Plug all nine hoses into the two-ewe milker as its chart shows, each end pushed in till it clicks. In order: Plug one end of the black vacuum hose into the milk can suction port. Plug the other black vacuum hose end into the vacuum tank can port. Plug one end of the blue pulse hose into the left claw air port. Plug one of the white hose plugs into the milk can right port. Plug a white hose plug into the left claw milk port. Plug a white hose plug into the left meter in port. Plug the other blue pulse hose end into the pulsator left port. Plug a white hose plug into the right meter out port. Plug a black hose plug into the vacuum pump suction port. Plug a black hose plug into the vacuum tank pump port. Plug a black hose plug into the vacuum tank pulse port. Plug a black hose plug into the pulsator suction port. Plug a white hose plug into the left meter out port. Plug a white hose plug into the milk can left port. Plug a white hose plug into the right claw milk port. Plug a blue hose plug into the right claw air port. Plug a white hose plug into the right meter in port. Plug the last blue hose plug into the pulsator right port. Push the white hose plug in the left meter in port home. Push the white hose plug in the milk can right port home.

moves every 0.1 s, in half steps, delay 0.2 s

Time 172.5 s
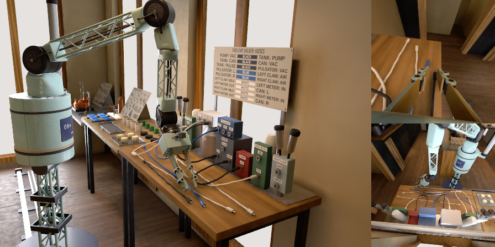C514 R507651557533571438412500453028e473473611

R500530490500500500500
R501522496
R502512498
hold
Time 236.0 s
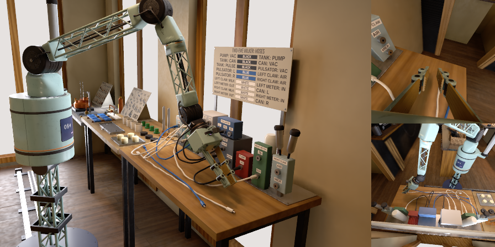C514 R549640546546571447425500434028e469470604

R503506491
hold
hold
R496516488
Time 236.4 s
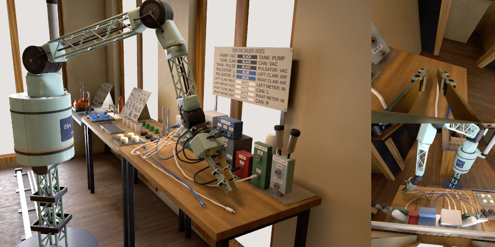C514 R550642544546571447424500435028e470472602

R490532477500498500500
R487546470
R487548470500496498500
R492546477
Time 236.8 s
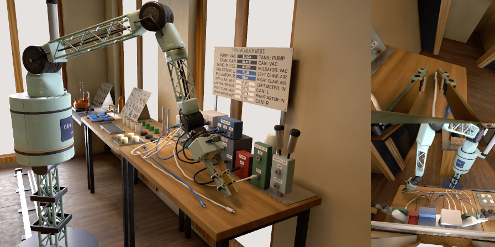C514 R548648539546571447424500435028e470477598

R499542482
R503530491
R503522495
R502510498
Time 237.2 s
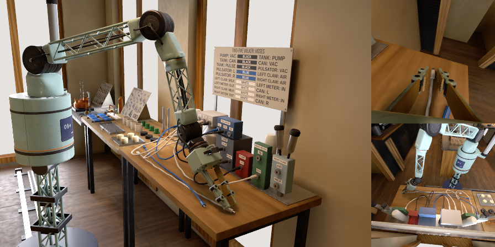C514 R548657535547571447425500434028e471486593

R500504500
hold
hold
hold
R500500500500500500472
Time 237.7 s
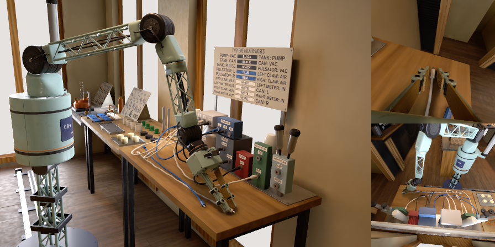C514 R548659535547571447425500433028e471487593

hold
hold
hold
hold
hold
